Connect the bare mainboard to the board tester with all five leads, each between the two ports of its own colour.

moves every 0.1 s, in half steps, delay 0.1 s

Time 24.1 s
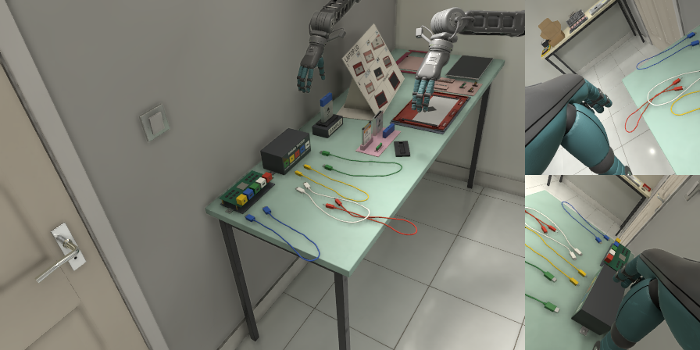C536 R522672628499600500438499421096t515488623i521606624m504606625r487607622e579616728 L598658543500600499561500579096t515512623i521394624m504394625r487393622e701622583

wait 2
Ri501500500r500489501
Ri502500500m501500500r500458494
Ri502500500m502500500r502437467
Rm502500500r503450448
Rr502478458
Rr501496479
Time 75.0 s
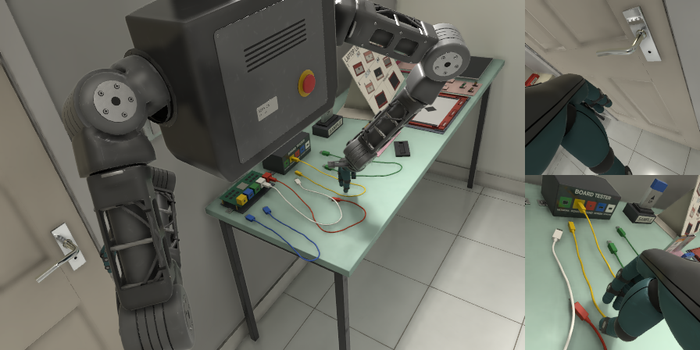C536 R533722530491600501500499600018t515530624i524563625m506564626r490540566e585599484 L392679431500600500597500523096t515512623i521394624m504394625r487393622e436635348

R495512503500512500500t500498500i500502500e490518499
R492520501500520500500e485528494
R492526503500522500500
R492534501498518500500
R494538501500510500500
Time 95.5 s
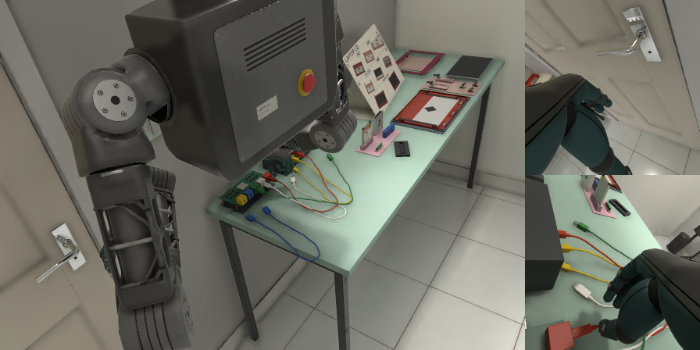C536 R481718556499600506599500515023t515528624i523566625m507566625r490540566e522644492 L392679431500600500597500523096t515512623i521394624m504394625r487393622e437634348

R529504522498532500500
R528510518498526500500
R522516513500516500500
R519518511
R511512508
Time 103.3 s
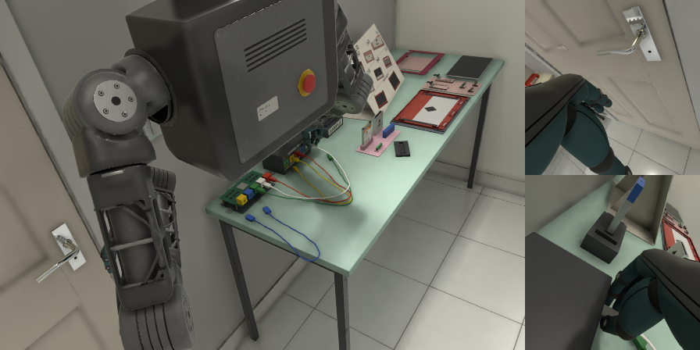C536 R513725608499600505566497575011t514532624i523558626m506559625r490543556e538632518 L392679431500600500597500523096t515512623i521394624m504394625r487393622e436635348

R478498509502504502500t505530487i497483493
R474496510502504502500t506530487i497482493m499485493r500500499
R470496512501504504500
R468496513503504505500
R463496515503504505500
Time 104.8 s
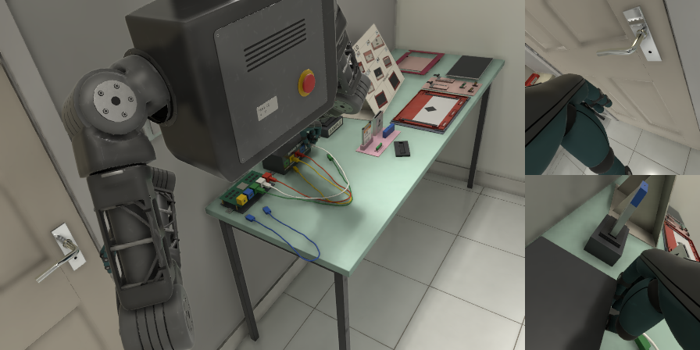C536 R511724609499600505565497576010t513534624i521559626m507560625r490543556e537633518 L392679431500600500597500523096t515512623i521394624m504394625r487393622e437635347

hold
hold
Rt503523491i500486495m499489495
R503500496t501508498i500495499m499496499
R505490495t500499500i499501500m500501500
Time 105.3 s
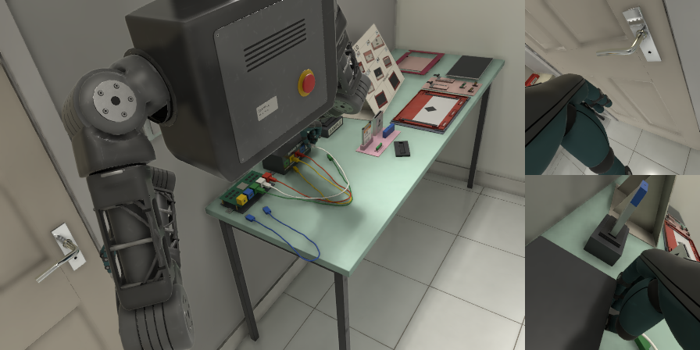C536 R511725609499600505565497576010t513534624i522559626m508560625r490543556e537632518 L392679431500600500597500523096t515512623i521394624m504394625r487393622e437635348

R503480490t500497500i498503500m500503500
R498470475500502500500t499495499i499504499m500505499
R486468458500506500500t501495500i501507499m499506499r500498504e533496479
R469480435500510502500m499503500r500499505
R455494419500510502500i502502500r500499505
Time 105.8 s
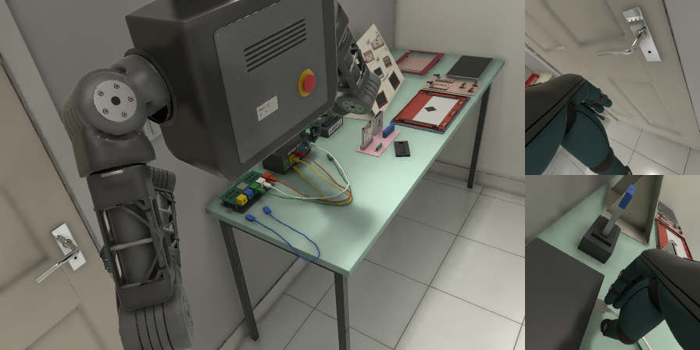C536 R510718602499600505567497574022t513529624i521565625m507566625r490542558e543632515 L392679431500600500597500523096t515512623i521394624m504394625r487393622e436635348

R449502408500512502500i502500500r500499506
R449502408502514500500t501500501r500499505
R451500408502514500500r500499504e491518454
R449500408500512502500e488516456
R449500408500512502500e484518455
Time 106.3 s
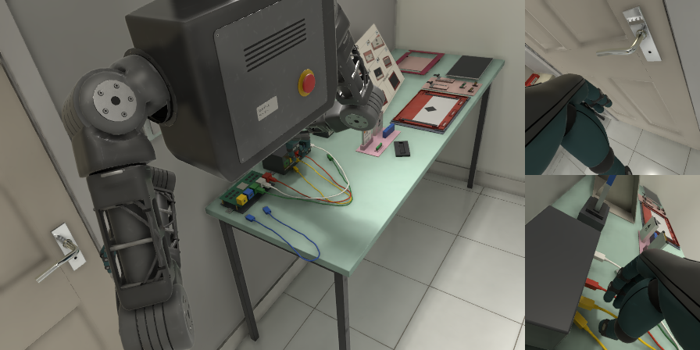C536 R496718577498600507576497565023t515528625i523566625m506566625r490540565e543637502 L392679431500600500597500523096t515512623i521394624m504394625r487393622e436635348

R449502408500512502500e479518452
R449502408500512502500e477518452
R449500408502514500500e472516453
R451500408502514500500
R449500408500512502500
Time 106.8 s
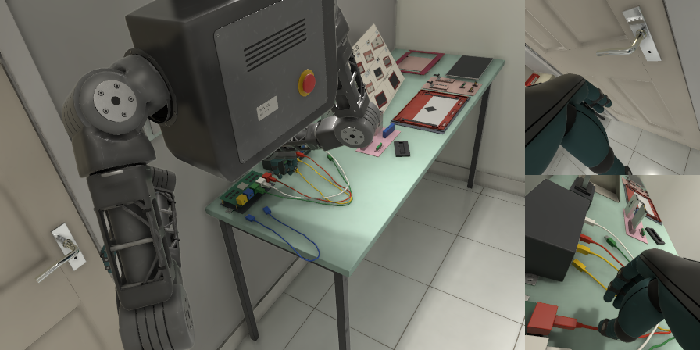C536 R482718552497600508583498555023t515528625i523566625m506566625r490540566e538641489 L392679431500600500597500523096t515512623i521394624m504394625r487393622e436635348

R449502408500512502500e474510468
R451500410502512502500e476506482
R455502421502510502500e475506480
R464506432500508500500
R475512452498506500500
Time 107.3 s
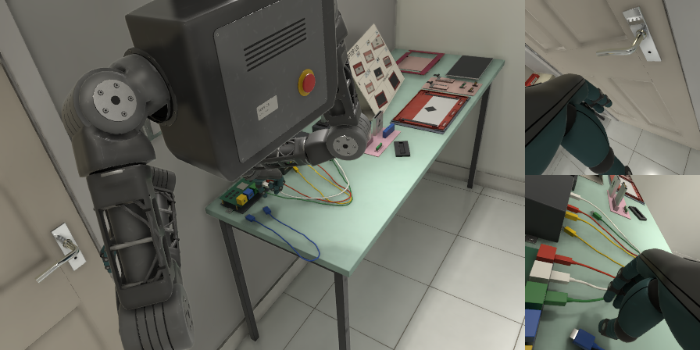C536 R470719528496599510589499546023t515528625i523566625m506566625r490540566e530644480 L392679431500600500597500523096t515512623i521394624m504394625r487393622e436635348

R484514471
R494508489
R499502496
hold
hold
R498504512t500495500i500504500m500505500
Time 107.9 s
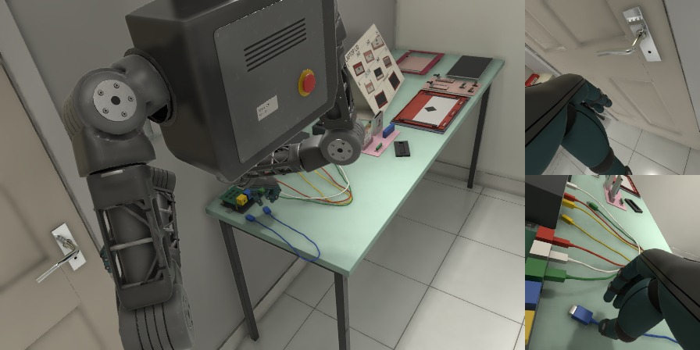C536 R467721523496600509589499545023t515528625i523566625m506566625r490540566e526644477 L392679431500600500597500523096t515512623i521394624m504394625r487393622e436635348

R497508524
R496514528
R497522522502500502500m500501500
R499530510
R500534502
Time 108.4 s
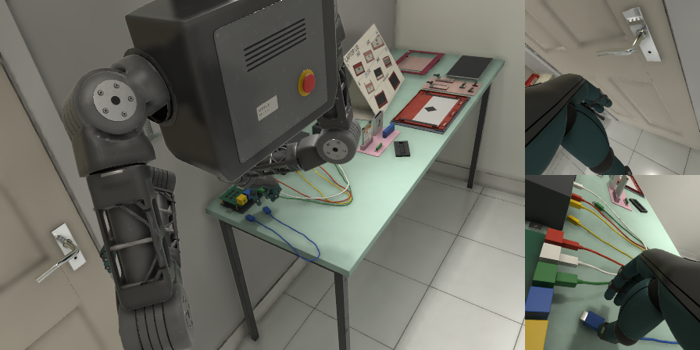C536 R466725528496599509589500545032t515523625i523570625m506570625r490540566e524645479 L392679431500600500597500523096t515512623i521394624m504394625r487393622e437635348

R500534500
R500532500
R500528500
R500524500
R500514500
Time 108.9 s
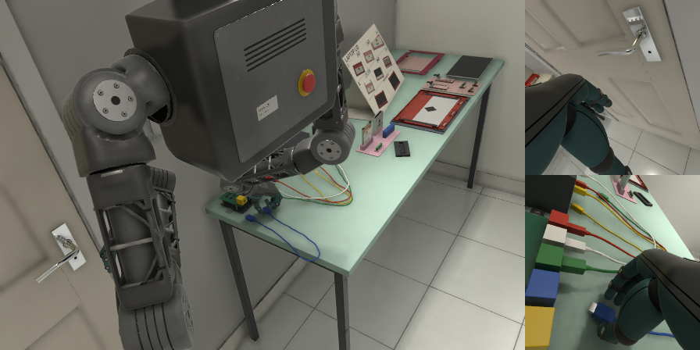C536 R466733528495599509589500545032t515523625i523570625m506570625r490540566e521646480 L392679431500600500597500523096t515512623i521394624m504394625r487393622e436635348

hold
hold
R500502500t500506500i500495500m500495500
R500504500
Rt500506500i500495500m500495500
Rt500505500i500495500m500495500
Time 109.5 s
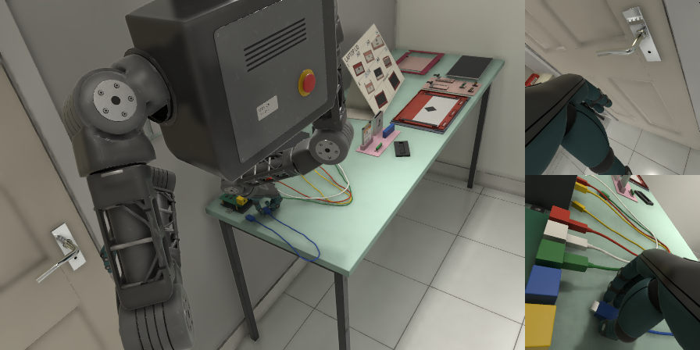C536 R466734528496599510589500545023t515528625i523565625m506566625r490540566e520646480 L392679431500600500597500523096t515512623i521394624m504394625r487393622e436635348

Rt500505500i500495500m500495500
Rt500505500i500495500
Rt501503499i500499499m499500500
Rt501508497i500497498m500498499r500500499
R500494498t501513496i499494498m500496498r500500497
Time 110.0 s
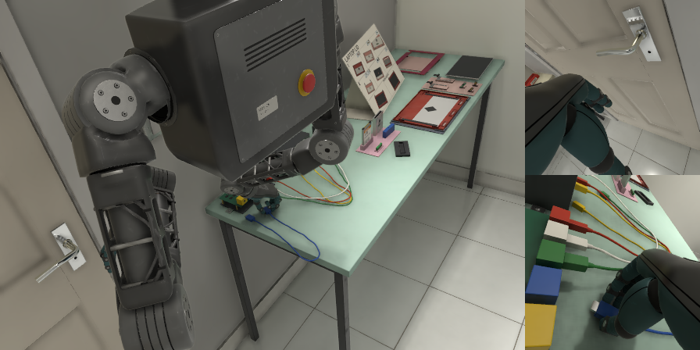C536 R466734528495599510589500545017t515531625i524563626m506563625r490540566e520646480 L392679431500600500597500523096t515512623i521394624m504394625r487393622e436635348

R500478498t501514496i499493498m500495498e512498504
R500456500m500494498r500500497e522498501
R501438506t502512496r500500497e527496498
R515436524500496500500e535494507
R531446547500492500500r500500497
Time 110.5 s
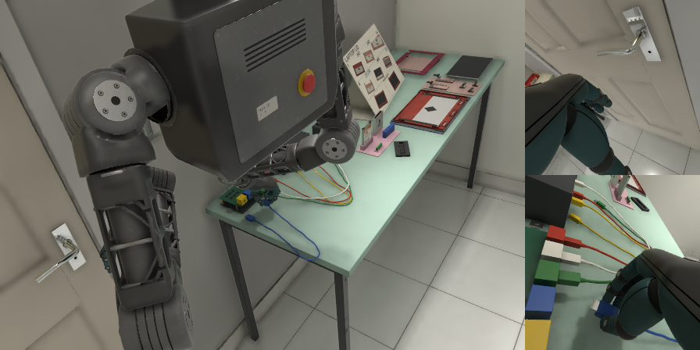C536 R466724529495599509589500545015t515532624i524562625m507563625r490540561e524645480 L392679431500600500597500523096t515512623i521394624m504394625r487393622e436635348

R546468571500488498500
R554488583500486498500r500501497
R556498589500484500500e546484547
R558500589500484500500e545480549
R559500592502484500500r500501499e542478547
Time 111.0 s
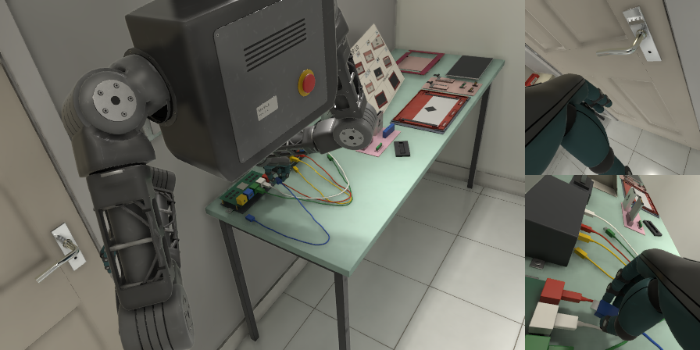C536 R479718549495599509583499556015t515532624i524562625m507563625r490541557e536642489 L392679431500600500597500523096t515512623i521394624m504394625r487393622e436635348

R558500589502484500500e538478542
R558500587500484498500e536478544
R558500587500486498500r500501499e532476543
R558500589502486500500e528474543
R558500589502484500500e526472540
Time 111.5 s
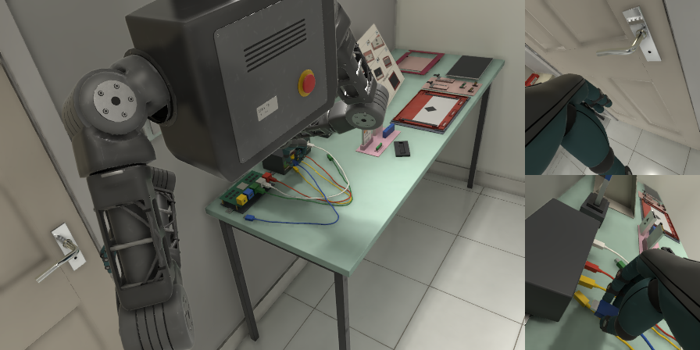C536 R495718573495599509574498567015t515532624i524562625m507563625r490543556e546636501 L392679431500600500597500523096t515512623i521394624m504394625r487393622e436635348

R558498589500484500500e522472542
R554500587500486500500e514476541
R544512573502488500500e501484535
R533526553502490500500
R516532531
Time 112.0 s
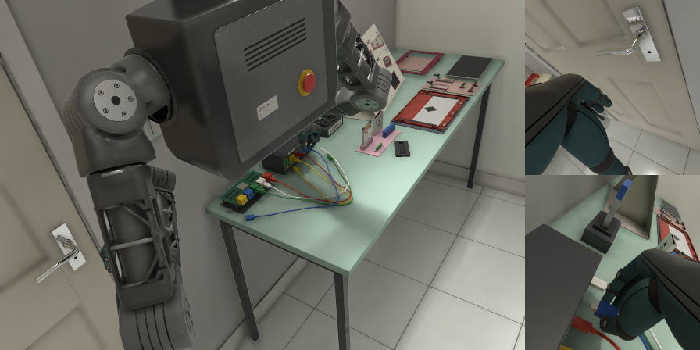C536 R509720595494599508565498576015t515532624i524562625m507563625r490543556e550629511 L392679431500600500597500523096t515512623i521394624m504394625r487393622e436635348

R502530510500498500500
R496518501
hold
hold
hold
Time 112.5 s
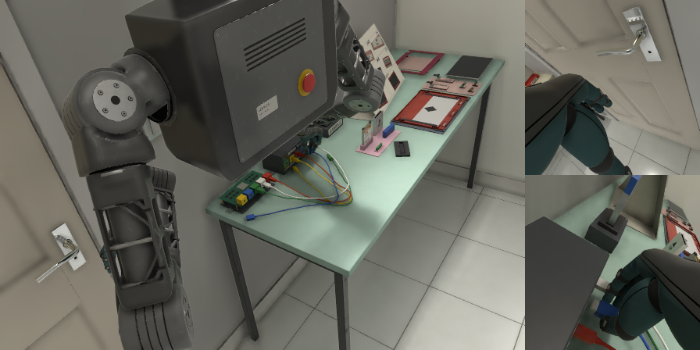C536 R510725598493599508563498578015t515532624i524562625m507563625r490543556e547630514 L392679431500600500597500523096t515512623i521394624m504394625r487393622e436634348

R498500502500498500500
R493500503502496500500
R491500505502496500500
R491500505500496500500
R493500505
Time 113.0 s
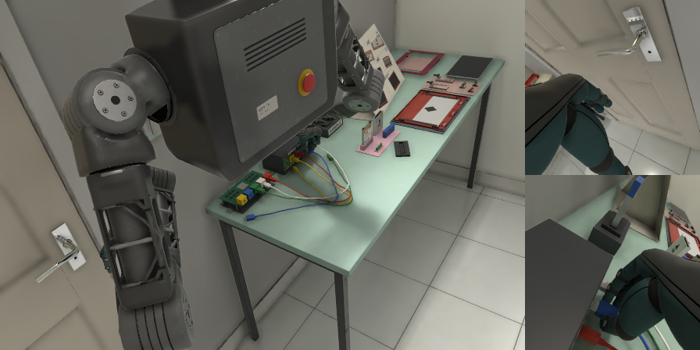C536 R508725599493599509561497579015t515532624i524562625m507563625r490543556e546630514 L392679431500600500597500523096t515512623i521394624m504394625r487393622e436634348

R495498503500498500500
R496498501
R496496501
R493496503t501510497i499494498m499495498
R493498505t501509498i499495499m499496498
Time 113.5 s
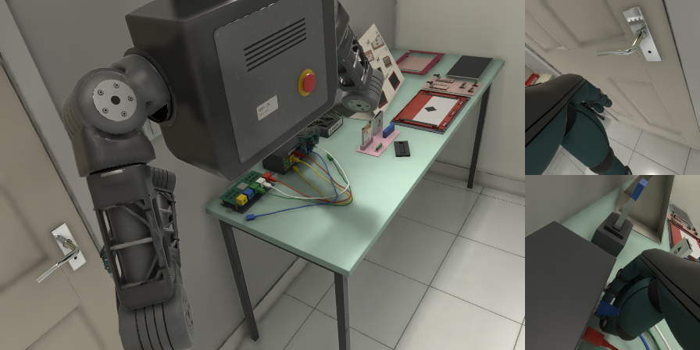C536 R507725599493599509560497580015t515532624i524562625m507563625r490543556e546631514 L392679431500600500597500523096t515512623i521394624m504394625r487393622e436634348

R491500505502502502500t502510498i499494499m499495498
R491500505t503512497i499494498m500495498
Rt503513496
Rt504513496
Rm500494498
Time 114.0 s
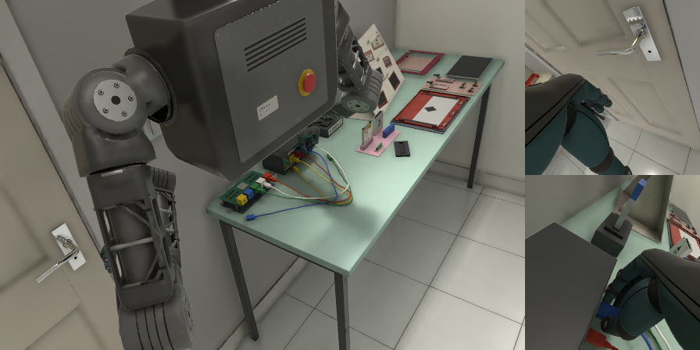C536 R507725600493599509561497579015t513532624i523561625m506563625r490543556e545631514 L392679431500600500597500523096t515512623i521394624m504394625r487393622e436634348

hold
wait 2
R500500500
R507500495500498500500
R511500492
R513500492
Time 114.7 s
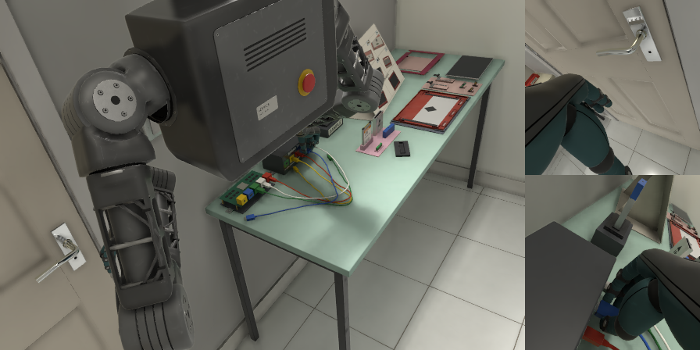C536 R508725599493599509560497580015t515532624i524562625m506562625r490543556e546631514 L392679431500600500597500523096t515512623i521394624m504394625r487393622e437634348

R511500494
R504500499
hold
hold
R498502502500498500500
R497504506500494500500
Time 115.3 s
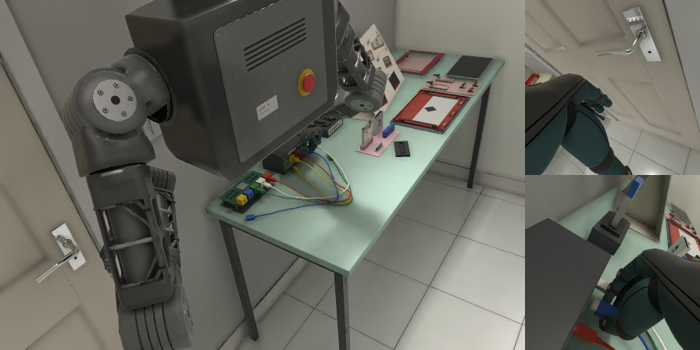C536 R509725598493599509560497580015t516532624i524562625m506562625r490543556e547630513 L392679431500600500597500523096t515512623i521394624m504394625r487393622e436634348

R495504507500492502500
R495502507500494502500
R495502507
R493500505t500512497i499493498m500495498
R493498503
